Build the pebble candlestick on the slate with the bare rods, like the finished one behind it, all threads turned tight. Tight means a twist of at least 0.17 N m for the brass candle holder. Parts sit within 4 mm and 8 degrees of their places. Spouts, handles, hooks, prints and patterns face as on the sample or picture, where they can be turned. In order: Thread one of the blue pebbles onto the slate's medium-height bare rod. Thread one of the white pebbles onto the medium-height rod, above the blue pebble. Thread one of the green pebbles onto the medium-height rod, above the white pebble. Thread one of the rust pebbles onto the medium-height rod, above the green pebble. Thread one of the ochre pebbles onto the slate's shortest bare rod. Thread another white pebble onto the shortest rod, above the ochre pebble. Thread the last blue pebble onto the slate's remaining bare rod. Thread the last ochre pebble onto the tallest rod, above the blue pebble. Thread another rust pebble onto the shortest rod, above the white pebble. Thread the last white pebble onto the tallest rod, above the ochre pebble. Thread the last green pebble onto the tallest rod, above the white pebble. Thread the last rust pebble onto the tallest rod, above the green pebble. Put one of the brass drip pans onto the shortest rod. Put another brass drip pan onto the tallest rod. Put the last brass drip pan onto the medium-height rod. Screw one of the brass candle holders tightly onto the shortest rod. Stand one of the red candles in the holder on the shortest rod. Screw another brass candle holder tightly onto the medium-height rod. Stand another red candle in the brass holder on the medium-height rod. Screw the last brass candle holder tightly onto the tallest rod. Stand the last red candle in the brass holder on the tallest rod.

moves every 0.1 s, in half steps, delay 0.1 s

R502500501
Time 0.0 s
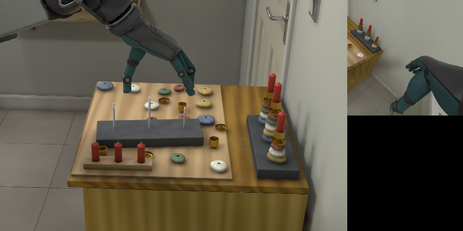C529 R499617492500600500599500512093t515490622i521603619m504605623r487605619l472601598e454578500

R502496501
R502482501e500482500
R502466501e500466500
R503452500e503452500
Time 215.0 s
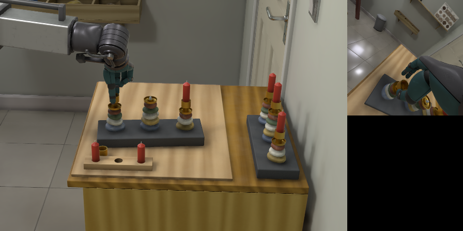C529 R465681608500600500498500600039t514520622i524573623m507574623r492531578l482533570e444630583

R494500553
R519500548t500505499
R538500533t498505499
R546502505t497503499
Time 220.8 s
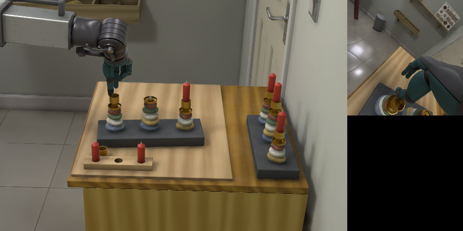C529 R464681618500600500498500600036t518523622i524573623m507574623r492531578l482533570e444630592

R527500460t500498500
R508500451t500497500
R484500457
R470500468t501497501
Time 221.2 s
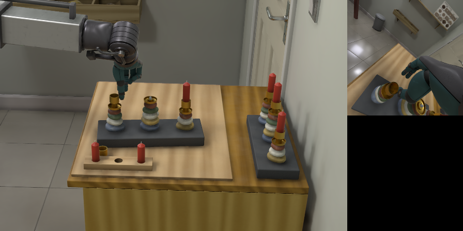C529 R471681612500600500498500600034t514524621i524573623m507574623r492531578l482533570e450630586

R474502478t503497501
R489502479
R499502486
Rt500501500
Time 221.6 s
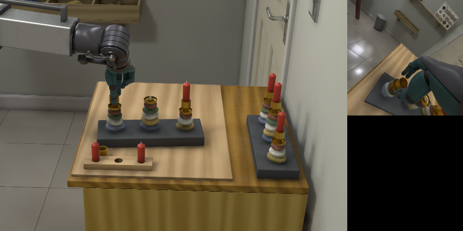C529 R466681607500600500498500600038t515520622i524573623m507574623r492531578l482533570e446630582

hold
hold
R502498510
R498498517
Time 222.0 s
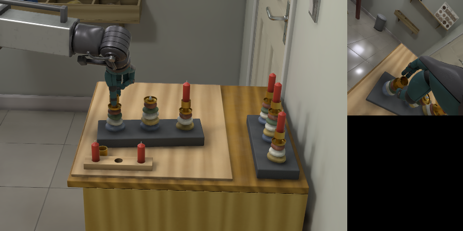C529 R466681606500600500498500600037t515521622i524573623m507574623r492531578l482533570e446630581

R484498521
R469500523
R470500540t501504499
R484500555t501507499
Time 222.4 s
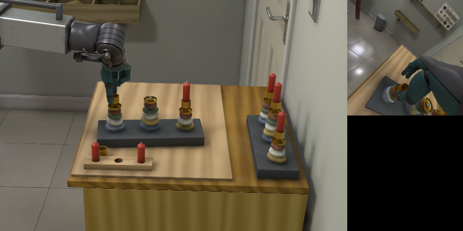C529 R462681611500600500498500600042t515516623i524573623m507574623r492531578l482533570e442630585

R515500553t500508499
R542500537
R554500508t499500500
R552500477
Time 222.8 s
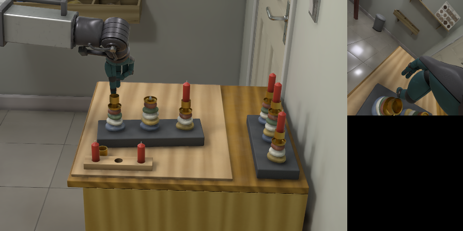C529 R465681620500600500498500600035t516523622i524573623m507574623r492531578l482533570e444630593

R534500450t500498500
R510500437
R481502443
R463502457500494500500
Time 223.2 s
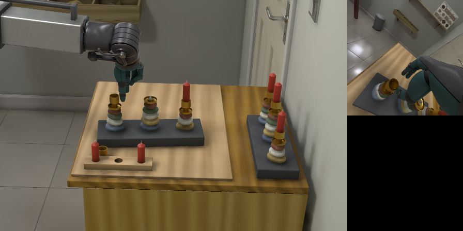C529 R472681612500600500498500600037t515522622i524573623m507574623r492531578l482533570e451630586

R469502478500460500500
R488502492500426500500
R503502500500408500500
R506500500499408502500
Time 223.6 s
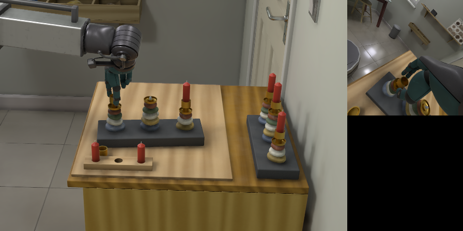C529 R466682606500600500465500594037t515522622i524573623m507574623r492531578l482533570e452630583

R504498501500440503500
R502498501500476503500
hold
hold
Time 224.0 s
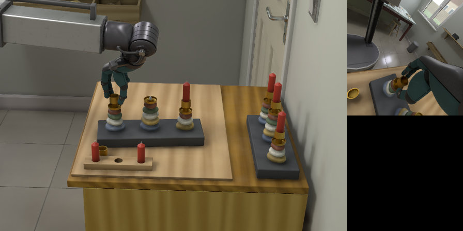C529 R466681606500600500434499576037t515522622i524573623m507574623r492531578l482533570e462630588

R503504500500500500500t500501500m500499500
R503506500t500505500i500497500m500496500
Rm500496500
Rt500504500i500496500m500496500
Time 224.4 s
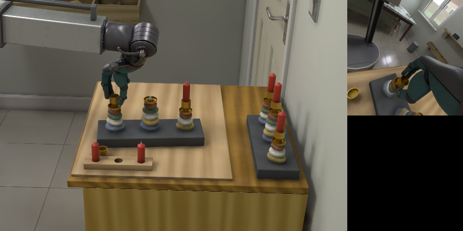C529 R467682606500600500434499575034t515523622i524573623m507572623r492531578l482533570e463631589

R500500500t500504500i500497500m500496500
Rt500504500i500496500m500496500
Rt500504500i500496500m500496500
R501500498500506500500t500499500i500496500m500496500
